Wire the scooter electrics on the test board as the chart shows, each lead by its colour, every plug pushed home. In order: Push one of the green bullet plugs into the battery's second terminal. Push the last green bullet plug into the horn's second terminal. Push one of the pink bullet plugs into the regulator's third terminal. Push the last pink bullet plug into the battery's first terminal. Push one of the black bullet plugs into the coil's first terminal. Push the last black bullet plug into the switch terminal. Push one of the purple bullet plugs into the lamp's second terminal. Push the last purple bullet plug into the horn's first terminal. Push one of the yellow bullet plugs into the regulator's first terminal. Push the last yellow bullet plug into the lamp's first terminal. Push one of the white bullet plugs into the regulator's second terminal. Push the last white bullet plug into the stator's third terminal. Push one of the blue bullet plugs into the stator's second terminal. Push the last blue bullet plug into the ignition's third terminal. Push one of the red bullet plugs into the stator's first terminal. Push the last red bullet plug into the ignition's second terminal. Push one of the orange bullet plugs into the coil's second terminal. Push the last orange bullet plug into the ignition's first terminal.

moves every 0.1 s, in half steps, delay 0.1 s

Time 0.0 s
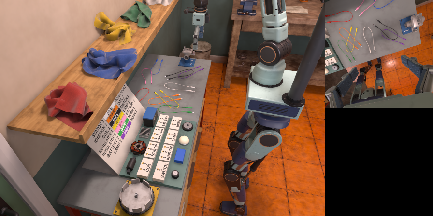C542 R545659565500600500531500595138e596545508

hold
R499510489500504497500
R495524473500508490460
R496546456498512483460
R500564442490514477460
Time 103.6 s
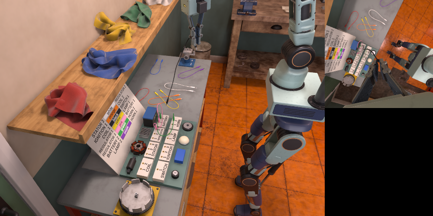C542 R531614474504600506586493551008e616543478

R505512374508468509500
R504514376507468511500
R504514376507470511500
R504516376507470511500
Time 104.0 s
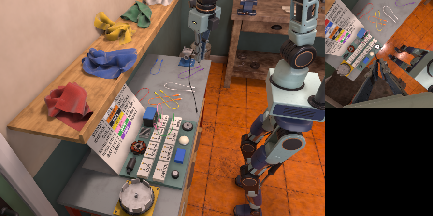C542 R532617447495599513572495569008e616543473

R504516376506470512500
R504518376506470512500
R504518376505470514500
R503520373505470514500
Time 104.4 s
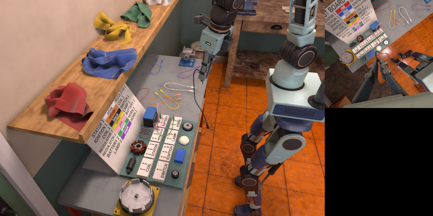C542 R533620419483597516555496584008e612545466

R504520376505470514500
R504522376502470514500
R504522376500468516500
R504522378500470516500
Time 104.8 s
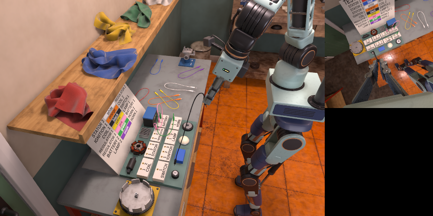C542 R535625392469594513535498594008e606549455

R503520396500474513500
R501516417500480510500
R499510446499486507500
R500506464499490504500
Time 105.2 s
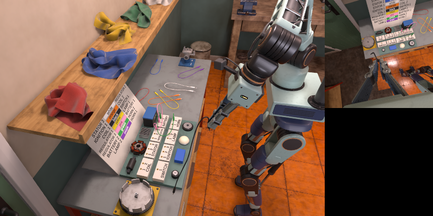C542 R535629374461591509520499598008e603554445

R501502483
hold
hold
hold
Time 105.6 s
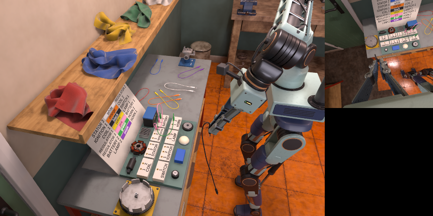C542 R535629371460591508518500598008e602555444

hold
hold
hold
hold
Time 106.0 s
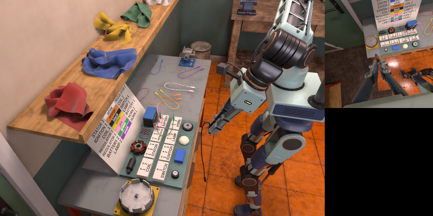C542 R535629372460591508518500598008e602555444

hold
hold
hold
hold
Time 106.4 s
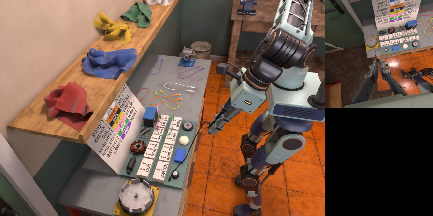C542 R535629372460591508518500598008e602555444

hold
hold
hold
hold
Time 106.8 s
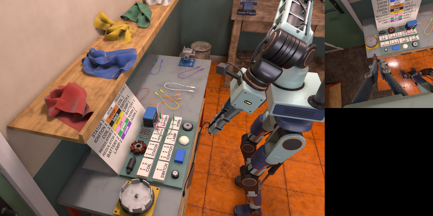C542 R535629372460591508518500598008e602555444

hold
hold
hold
R502520501507500508500
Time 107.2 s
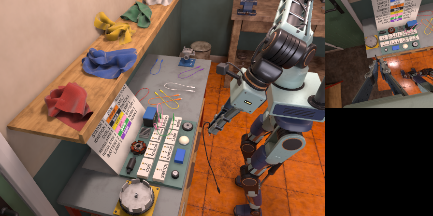C542 R535629372460591508518500598008e602555444

R502542504514502514500
R502564507524504521500
R499580512529506528500
R490598515530508533500
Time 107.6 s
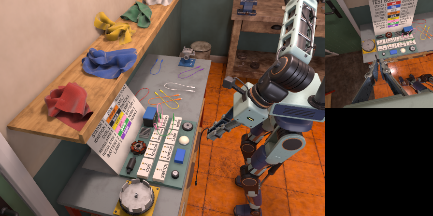C542 R535642373447582523522487597008e603559436

R481608521530510533500e489560423
R467610525525510530500e478570427
R451606530516508525500
R434594535508506516500
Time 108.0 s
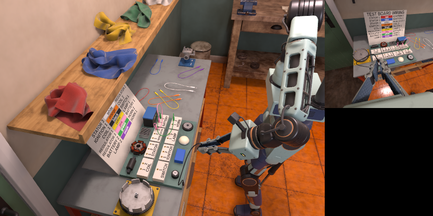C542 R528665378433563541533477591008e600573420

R422580538
R408566540494500498500
R401554542487498490500
R394542541480494484500
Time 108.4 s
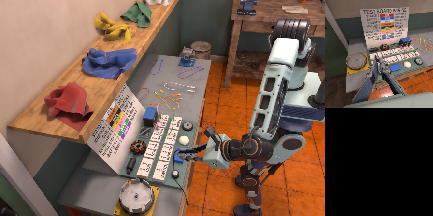C542 R509680387434563540535478591008e589582419

R392534540475492480500
R392534537473494479500
R393538536472494478500
R401556532472494481500e423542572
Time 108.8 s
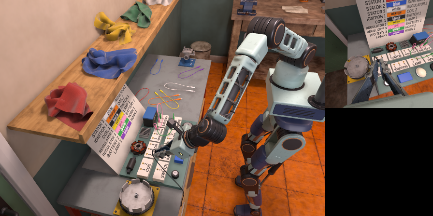C542 R486689395444579525529490595008e574586433

R421570527474496485500
R452576516483498492500
R479568504491498498500
R494552498
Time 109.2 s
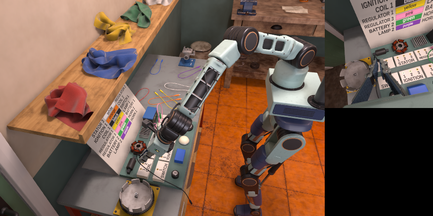C542 R474704399450586514527500596008e564597440

R498536499
R500518500
hold
hold
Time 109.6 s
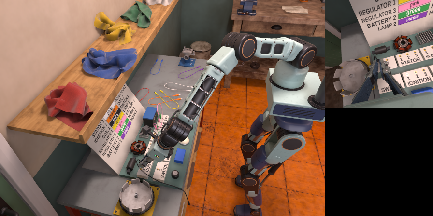C542 R474709399450585514527500596008e563600439

hold
hold
hold
hold
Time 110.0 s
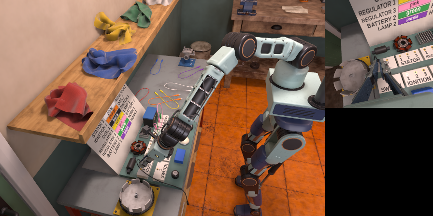C542 R474709399450585514527501596008e563600439

hold
hold
hold
R499506502
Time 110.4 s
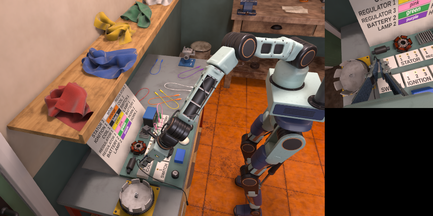C542 R474709399450585514527501596008e563600439

R498512503
R498514503
R499510502
R500508500
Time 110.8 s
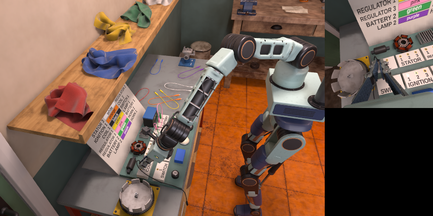C542 R474711399450585514527500596008e562602439

R501510498
R501510498
R500510500
hold
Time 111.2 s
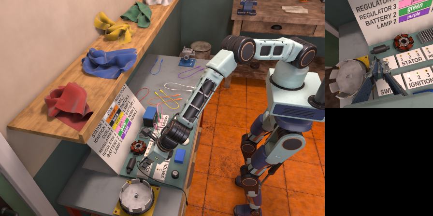C542 R474713399450585514527500596008e562603438

hold
hold
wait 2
R501512498
R501516498
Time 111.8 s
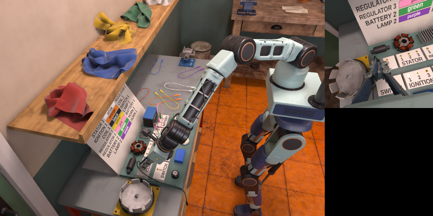C542 R474713399450585514527501596008e562603438

R501520498
R503520500
R503524500
R503528500
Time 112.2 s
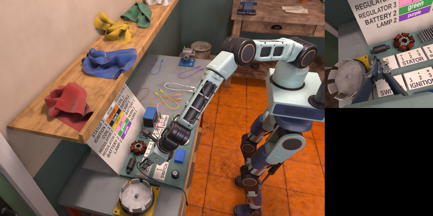C542 R474714399449585514527501596008e563604437

R503530500
R503528500
R504528498
hold
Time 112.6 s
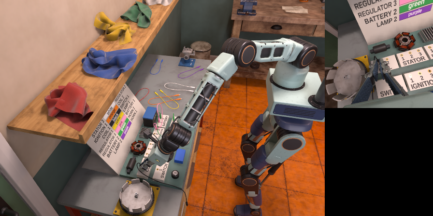C542 R474716399448584514527501596008e563605436

hold
R503516500
R501504498499498494514
R501502498
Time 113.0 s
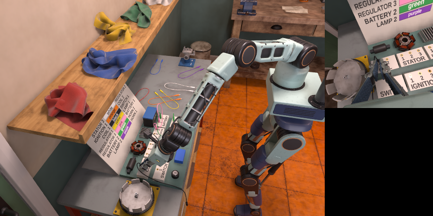C542 R474716399448585514527501596008e563605437

hold
hold
hold
hold
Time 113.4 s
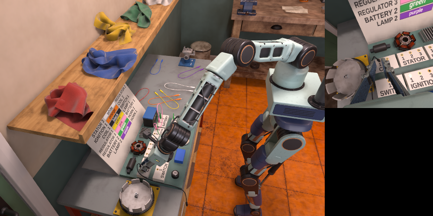C542 R474716399450585513526500596022e562605437

hold
hold
R506478499
R511454499e507464511
R525432497e516444512
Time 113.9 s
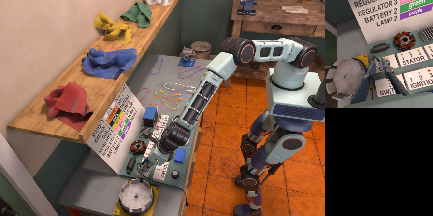C542 R475713399450585513526501596022e563601438

R544428496503502500500e528430509
R576444496
R605470499504502498504
R618496501506502499500
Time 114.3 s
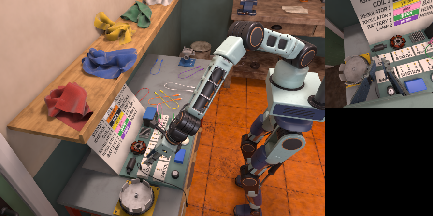C542 R487700398449585514527500596022e572584438

R620514503506504499508
R618528506
R613538508504504498500e535482474
R611552511504502495500
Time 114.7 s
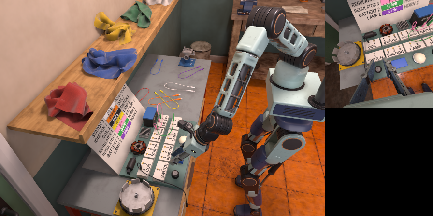C542 R513703399450585517528498596030e582577432

R600562515501500493500
R578582521496500492500
R557596524493498492500
R530592521493498492500
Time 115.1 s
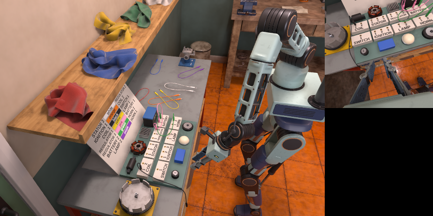C542 R532719403453587516528497596030e585581425

R512576514495498493500
R501556508
R499536504497498498500
R500516500
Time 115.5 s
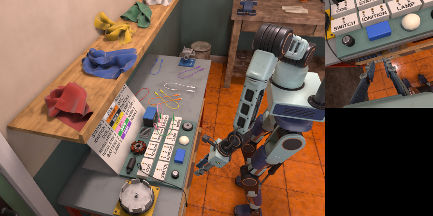C542 R535734406456589513527499596030e582589421

R500504500500500500500
hold
R500500500
hold
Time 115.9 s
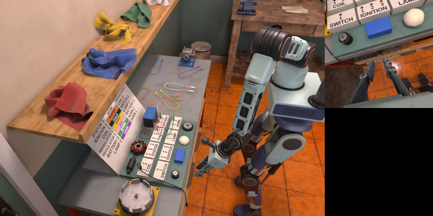C542 R535735406456589513527499596030e582590421

hold
hold
R494514472500500500510
R484528442
R479542420
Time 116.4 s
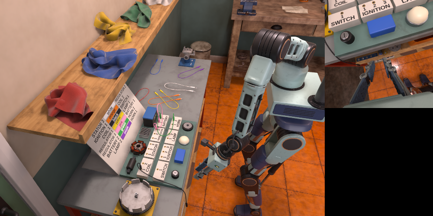C542 R533738400456589513527499596038e581594419

R474546413498500499500
R473550415
R470550425498500499500
R472546442498498499500
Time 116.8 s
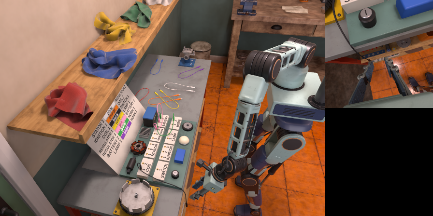C542 R528748382457590513527499596040e577611415

R472538458
R477526477
R482516491497500500500
R490508497
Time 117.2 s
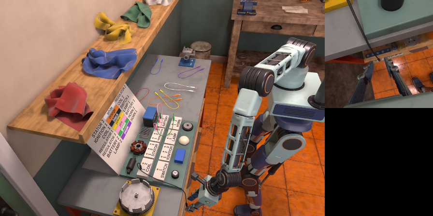C542 R523755376458590513527499596040e575621415

hold
hold
hold
hold
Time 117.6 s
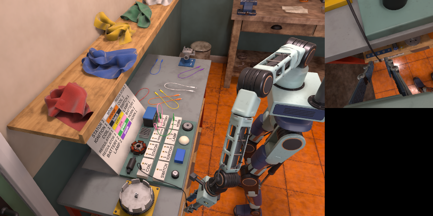C542 R522755376458590512527500596040e575621415

R494508508502500501488
R489516514502500501460
R491512511
hold
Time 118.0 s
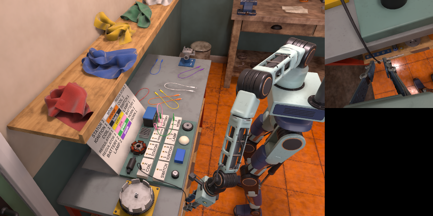C542 R521757378457590513527499596017e574623415

R500500500
hold
hold
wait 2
R510478497e500478503
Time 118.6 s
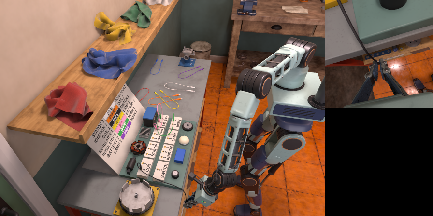C542 R521757378457590513527499596008e574623415

R522454494e504456501
R533432493502500501500e514432501
R542416495504500501500
R547400496506500499500
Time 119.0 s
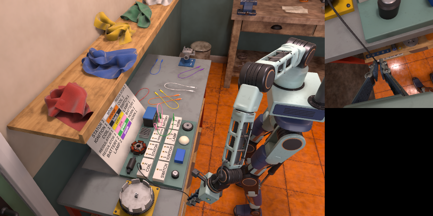C542 R526746377456589512526500596008e577609415

R548388497506500499500
R542382502507500501500
R531378506507500501500e525410533
R509380515507500501500e515418545
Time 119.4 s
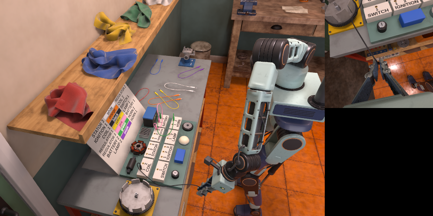C542 R535722377456588515525497597008e584588420

R483384525
R452400536503500500500
R424418542502500501500
R403440546500500503500
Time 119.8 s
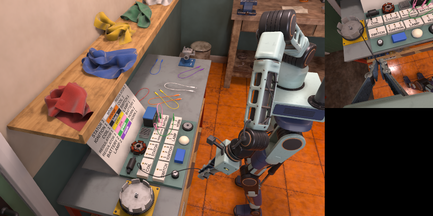C542 R529698383455588516525495597008e584575432

R393456546498500503500
R387474546495500503500
R385492547495498503500e458518541
R394526541496498505500e451538527
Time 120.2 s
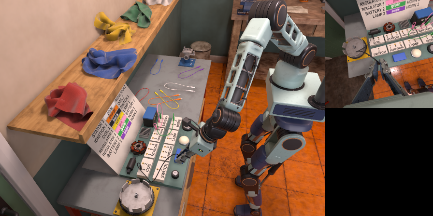C542 R506690393454587515525497597008e577576441

R413556536496500505500
R448570520
R478572508
R496558499
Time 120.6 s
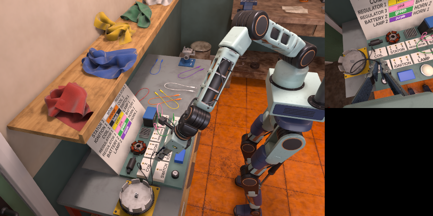C542 R490702399452587513525499597008e568587441

R501538498
R504518498
hold
hold
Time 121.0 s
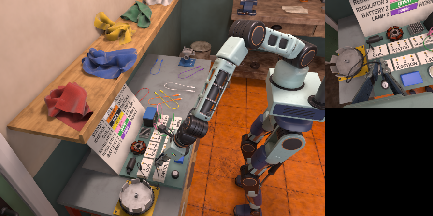C542 R490709399451587513525500597008e568590439

hold
R500500500
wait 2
R501502498
R504506498
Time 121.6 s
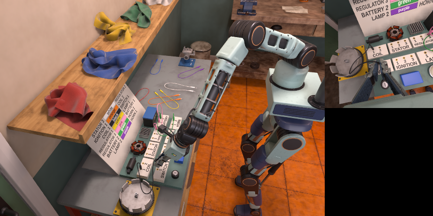C542 R490709399452587513525500597008e568590439

R505510497
R505510497
R501508498
R497506500
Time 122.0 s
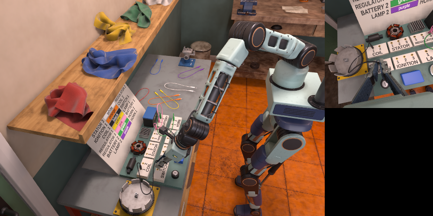C542 R491711398452587513525500597008e568591438

R496504502
R496504502
R496504502
R496504502
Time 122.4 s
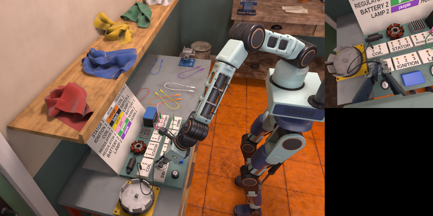C542 R490712399452587513525500597008e567592438

R496506502
R496506502
R494504501
R500500500
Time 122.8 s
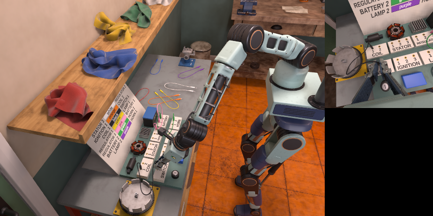C542 R489713399452587513525500597008e567593438

hold
hold
hold
hold
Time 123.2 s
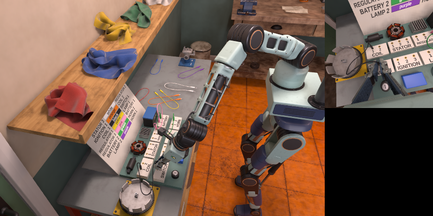C542 R489713399452587513525500597008e567593438

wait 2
R500504500
R501506498
R502508501
R502508501
hold
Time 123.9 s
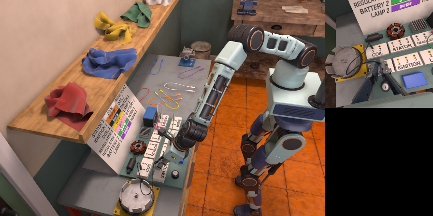C542 R489713399451586512525500597008e567593437

hold
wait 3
R502512501
R503516500
R503520500
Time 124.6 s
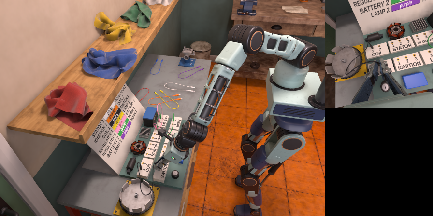C542 R490714399451586513525500597008e567594437

R503520500
R503524500
R503528500
R503528500
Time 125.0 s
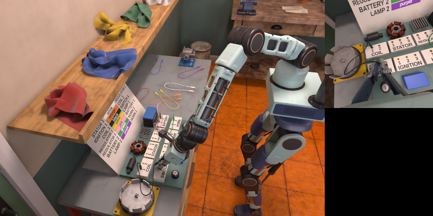C542 R490716399451586513525500597008e567595436

R503528500
R503530500
hold
hold
R503518500
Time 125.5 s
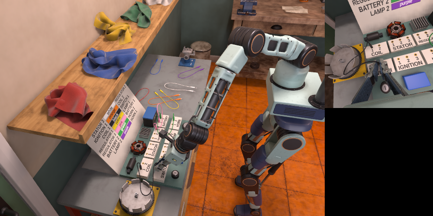C542 R490716399450586513525500597008e567595436

R503508500501498496514
R503506500
hold
hold
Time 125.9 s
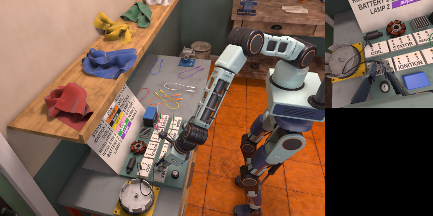C542 R490717399451586513524499597022e567595436

hold
R500498500
hold
hold
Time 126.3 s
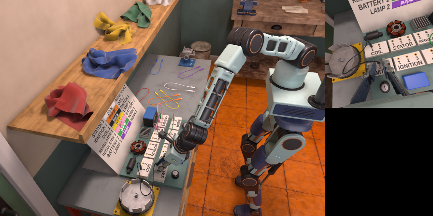C542 R490716399452587513524499597022e567595436

hold
R504476498
R511450499
R518424504
R525414517501500496500
